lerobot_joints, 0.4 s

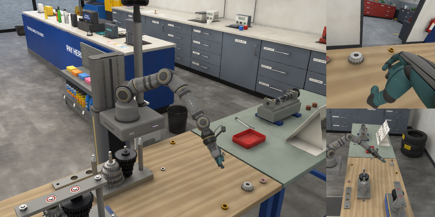R joints -40 59 -30 78 -24 10 110, 668 165 884, 37 37 -85, 70 -71 0, 26, tips 13 12 91, 13 66 91, 5 36 62. Torso joints 574. Base. Camera 1498 -787 1733, -74 53 -41, 59 81 0
{"j1.pos": -39.6, "j2.pos": 58.7, "j3.pos": -30.1, "j4.pos": 78.0, "j5.pos": -23.9, "j6.pos": 9.7, "j7.pos": 110.3, "grip.pos": 33, "thumb_x.pos": 13.0, "thumb_y.pos": 12.4, "thumb_z.pos": 90.6, "index_x.pos": 13.1, "index_y.pos": 66.4, "index_z.pos": 91.5, "middle_x.pos": 5.5, "middle_y.pos": 36.4, "middle_z.pos": 61.9, "t1.pos": 574.3, "forward.pos": 0.0, "left.pos": 0.0, "turn_left.pos": 0.0}

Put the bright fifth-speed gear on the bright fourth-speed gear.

{"j1.pos": -39.9, "j2.pos": 58.5, "j3.pos": -30.4, "j4.pos": 78.6, "j5.pos": -23.9, "j6.pos": 9.4, "j7.pos": 110.4, "grip.pos": 33, "thumb_x.pos": 13.4, "thumb_y.pos": 12.4, "thumb_z.pos": 91.0, "index_x.pos": 12.9, "index_y.pos": 66.5, "index_z.pos": 91.5, "middle_x.pos": 4.7, "middle_y.pos": 36.4, "middle_z.pos": 62.0, "t1.pos": 574.3, "forward.pos": 92.1, "left.pos": -0.4, "turn_left.pos": 0.0}
